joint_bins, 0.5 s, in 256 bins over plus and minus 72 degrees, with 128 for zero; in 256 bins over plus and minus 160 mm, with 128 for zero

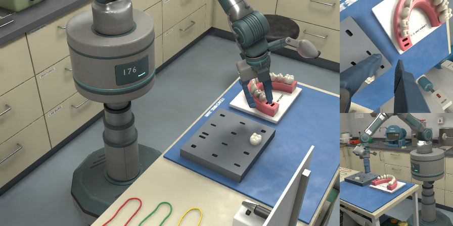R joints -7 45 82 22 44 21, 701 152 1001, 14 28 -95, 45 84 31, 36. Torso joints 255. Base. Camera 1408 -689 1767, -65 45 -61, 57 82 0

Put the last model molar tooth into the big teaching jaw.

133 131 123 121 121 163 103 128 128 128 128
